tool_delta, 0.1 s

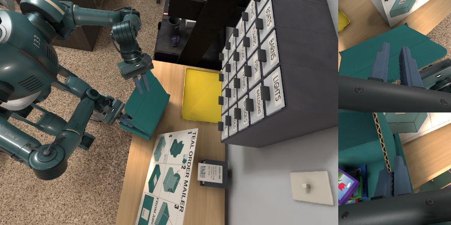R -92 804 239, 79 48 -38, -45 2 -89, 2. L -34 615 322, 28 83 -48, -86 0 -50, 16. Base. Camera 917, 10 93 35, 99 -10 0

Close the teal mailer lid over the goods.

R500500501499500500498 L498499508500501500500 B500500500
